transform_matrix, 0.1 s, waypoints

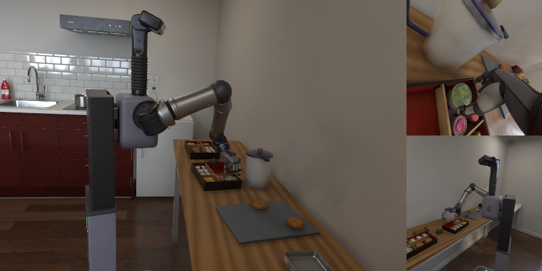R 474 -94 61, 0 -1 -100, 48 -88 1, 42, tips 12 2 105, 12 77 105, 5 37 62, -8 34 55. Base. Camera -185 -1180 557, 40 88 -25, 91 -40 7
matrix: 0.878 0.478 0.000 0.474 0.478 -0.878 -0.006 -0.094 -0.003 0.006 -1.000 0.061; gripper: 0.042; thumb: 0.012 0.002 0.105; index: 0.012 0.077 0.105; middle: 0.005 0.037 0.062; ring: -0.008 0.034 0.055
base: 0.000 0.000 0.000

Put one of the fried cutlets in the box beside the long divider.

matrix: 0.881 0.473 -0.001 0.481 0.473 -0.881 -0.007 -0.149 -0.004 0.006 -1.000 0.100; thumb: 0.013 0.002 0.105; index: 0.013 0.077 0.105
